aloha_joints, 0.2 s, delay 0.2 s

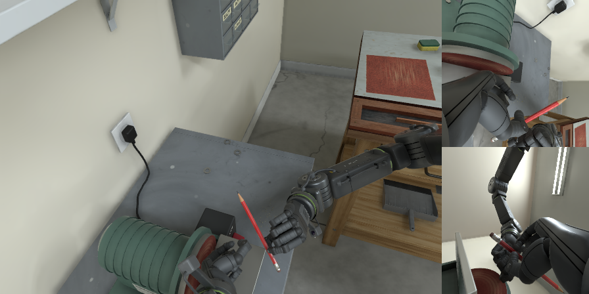R joints 0 45 -26 116 -16 32 16, 441 -89 188, 77 62 -15, -34 59 73, 0, tips 15 32 90, 15 48 91, 6 37 57, -9 35 50, -18 34 45. L joints 80 31 -91 95 115 -38 86, 486 -83 221, -45 -88 -15, -62 19 76, 10, tips 14 -23 91, 14 -56 91, 6 -37 63, -9 -34 56, -18 -33 50. Torso joints 812. Camera 432 153 719, 19 -66 -72, -98 -20 -8
[1.401, 0.546, -1.582, 1.663, 2.004, -0.664, 1.509, 0.13, 0.014, -0.023, 0.091, 0.014, -0.056, 0.091, 0.006, -0.037, 0.063, -0.009, -0.034, 0.056, -0.018, -0.033, 0.050, 0.002, 0.794, -0.459, 2.027, -0.282, 0.566, 0.286, 0.00, 0.015, 0.032, 0.090, 0.015, 0.048, 0.091, 0.006, 0.037, 0.057, -0.009, 0.035, 0.050, -0.018, 0.034, 0.045, 0.812]

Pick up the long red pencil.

[1.402, 0.549, -1.583, 1.667, 2.002, -0.663, 1.511, 0.14, 0.014, -0.023, 0.091, 0.015, -0.056, 0.091, 0.006, -0.037, 0.063, -0.009, -0.033, 0.056, -0.017, -0.032, 0.050, 0.005, 0.782, -0.460, 2.017, -0.283, 0.581, 0.278, 0.00, 0.015, 0.035, 0.089, 0.016, 0.046, 0.090, 0.006, 0.037, 0.057, -0.009, 0.035, 0.050, -0.017, 0.034, 0.045, 0.812]
